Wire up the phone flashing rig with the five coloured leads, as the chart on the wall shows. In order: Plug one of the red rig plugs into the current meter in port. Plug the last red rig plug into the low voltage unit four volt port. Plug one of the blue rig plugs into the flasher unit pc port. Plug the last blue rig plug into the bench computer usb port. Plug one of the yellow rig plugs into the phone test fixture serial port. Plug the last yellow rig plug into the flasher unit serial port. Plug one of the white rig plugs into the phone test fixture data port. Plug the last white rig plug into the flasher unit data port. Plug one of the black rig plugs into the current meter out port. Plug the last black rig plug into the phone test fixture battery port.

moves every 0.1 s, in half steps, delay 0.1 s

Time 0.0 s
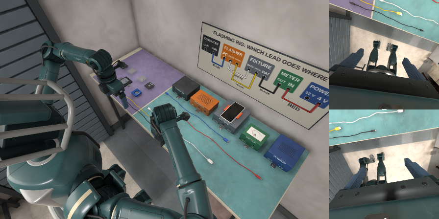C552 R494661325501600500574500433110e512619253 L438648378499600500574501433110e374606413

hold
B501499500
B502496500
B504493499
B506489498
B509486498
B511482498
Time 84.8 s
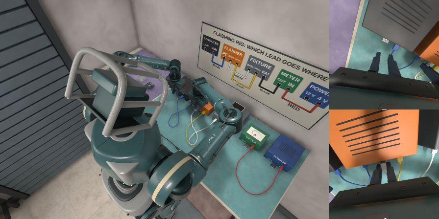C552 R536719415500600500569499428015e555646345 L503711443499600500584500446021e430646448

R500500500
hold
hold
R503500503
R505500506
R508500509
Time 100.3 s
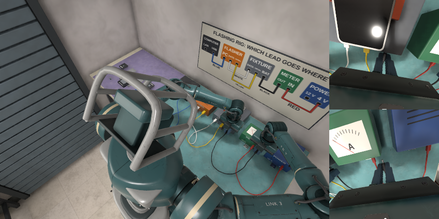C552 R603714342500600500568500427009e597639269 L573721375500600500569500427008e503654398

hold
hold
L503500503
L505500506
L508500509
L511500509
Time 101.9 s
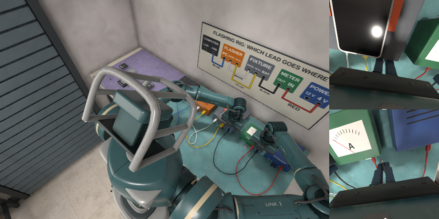C552 R603714342500600500568500427009e597639269 L576721377499600499569500427008e505655395

hold
L514502517
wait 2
L504502504501500499500
L504502507503498497500
R501502501 L501502504
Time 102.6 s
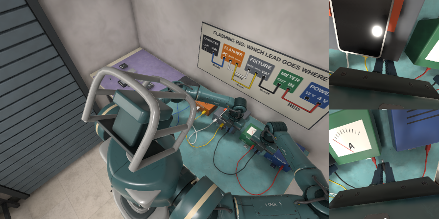C552 R603714342500600500568500427009e597639269 L576721377498600498569500427008e505655394

L499502501502500496500
hold
hold
hold
L497500500
L496500498
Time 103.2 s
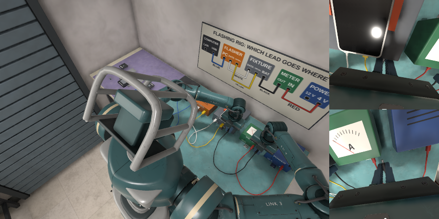C552 R603714342500600500568500427009e597639269 L576721377501600499569499427008e504654396

hold
hold
L500500500500500500500
hold
hold
hold
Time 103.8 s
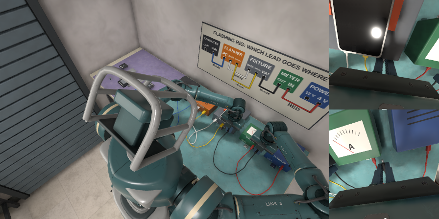C552 R603714342500600500568500427009e597639269 L576721377501600500569499427008e504654396

L500500500500500500511
hold
hold
hold
R497500503 L496494498500498500500
R488502514 L487484501500496503500
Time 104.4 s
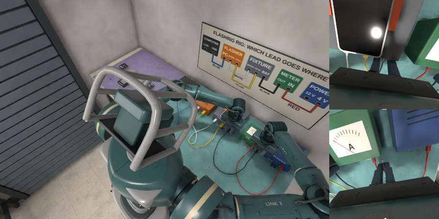C552 R603714342500600500568500427009e597639269 L576721377501600500569499427019e504654396

R475502526 L477472505500492503500
R465502539 L466466513501486501500
R459506547500498500500 L453468520501480501500
R459514550 L443476526500476500500
R465520544 L441486528499476501500
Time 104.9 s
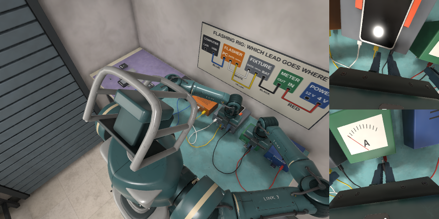C552 R596715349500600500569500427009e596639277 L569714380500600501576501435019e499650403

R476522533500500500500 L451492524499482501500
R487518521 L468496516500488500500
R494512508 L484498507500494500500
L496500501
hold
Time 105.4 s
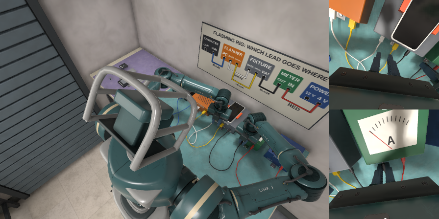C552 R590720357500600500569500428009e595642285 L558712385500600500584500446019e489648412

hold
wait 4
L501500499
hold
hold
hold
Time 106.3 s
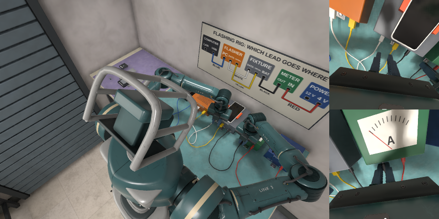C552 R590720357500600500569500428009e595642285 L558712384500600500584500446019e489648412

R503500503
R505498506
R508498509
R510500510
R510500510
R512500510
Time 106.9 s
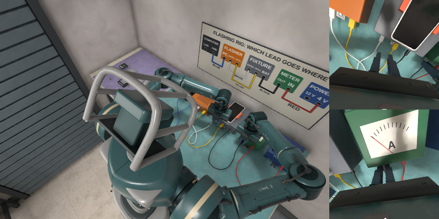C552 R592719358500600500569500428009e595642287 L558712384500600500584500446019e489648412

R512500510
R512500510
R512500510
R514500512 L501502501
R514500512
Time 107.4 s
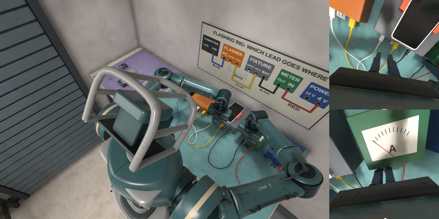C552 R593719359499600499569500428009e595643288 L558712384500600500584500446019e489648412

R512500510
R512500510
R514500512
hold
hold
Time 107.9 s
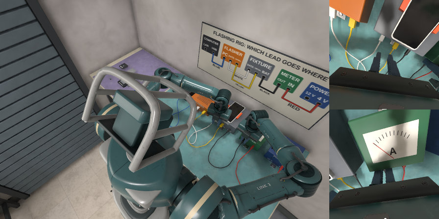C552 R593719360499600498569500428009e594643289 L558712384500600500584500446019e489648412

R503502503501500499500
R504500504503500497500
R501500501
R499500499503500497500
R497500497
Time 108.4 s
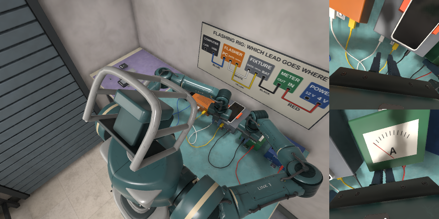C552 R593719360500600499569500428009e595643288 L558712384500600500584500446019e489648412

hold
hold
R500500500500500500500
hold
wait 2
R499500499500500500511
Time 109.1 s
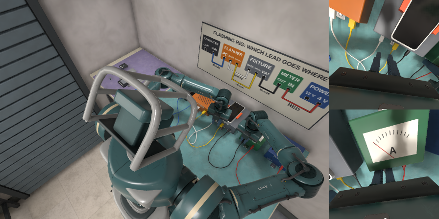C552 R593719360501600500569500428009e595643288 L558712384500600500584500446019e489648412

hold
hold
hold
R499494499 L496498498500500500540
R495478491 L486488494500500500540
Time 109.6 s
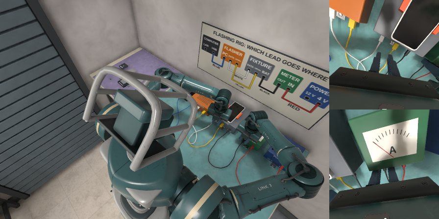C552 R593719360501600500569500428020e595643288 L558712384500600500584500446019e489648412

R488460481 L473478489500500500540
R478442468500502503500 L461468485500500500540
R469436452500500503540 L451460480500500500540
R462440437499500501540 L447458481500500500532
R457446425500500500540 L447458481
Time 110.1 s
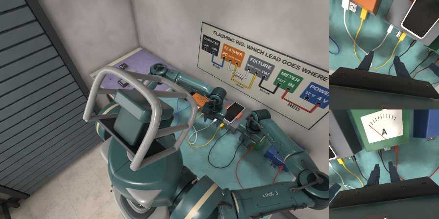C552 R588707351500600501569501428030e596637279 L549704380500600500584500446061e484644416

R454448422500500500540 L450458481
R458452427499500501537e494476432 L452462482
R466464441 L464470485501500501500
R477478461 L475482491
R489490483 L489492497
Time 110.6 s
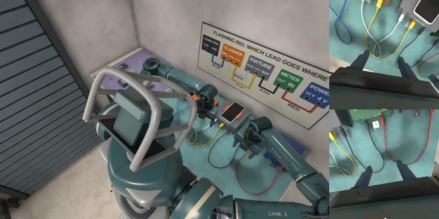C552 R578695333500600501569501428075e595631261 L537695376500600501584500446079e477639420

L497498500
R500500500
hold
hold
hold
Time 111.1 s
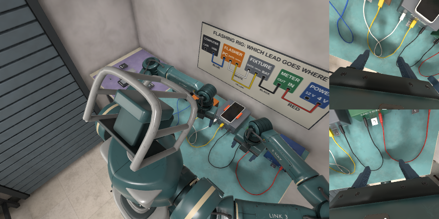C552 R577694332499600500569501428080e595631259 L536694376500600501584500446079e476638420

hold
hold
hold
hold
hold
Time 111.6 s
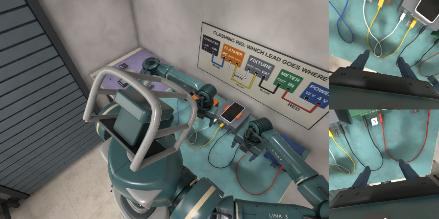C552 R577694332499600500569501428080e595631259 L536694376500600500584500446079e476638420

done
